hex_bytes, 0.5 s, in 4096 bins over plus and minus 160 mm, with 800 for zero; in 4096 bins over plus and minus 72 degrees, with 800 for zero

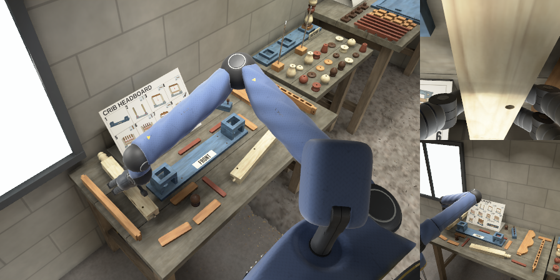R -335 1122 805, -42 78 46, -73 0 -68, 46, tips 0 -34 176, 15 35 178, -15 34 177. Base. Camera 1889, 1 74 68, 100 -1 0

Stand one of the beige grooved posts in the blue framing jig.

6CE6433D28037EC63DCBB800800800800800800800800800800800800
